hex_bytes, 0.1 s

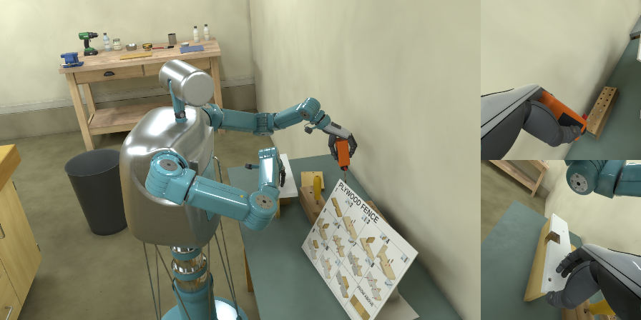R 75 910 1439, 0 100 1, 40 -1 92, 40, tips 15 19 124, 21 74 126, 4 75 125. L 336 788 1449, 14 99 -6, -96 15 25, 34, tips 27 -21 124, 19 -72 126, 3 -67 125. Base. Camera 1055, -4 47 88, 100 8 0

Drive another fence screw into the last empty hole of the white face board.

8008008008008008009378008008008008008008008008008777108737A97E6776CC7800800800800800800800800800800800800
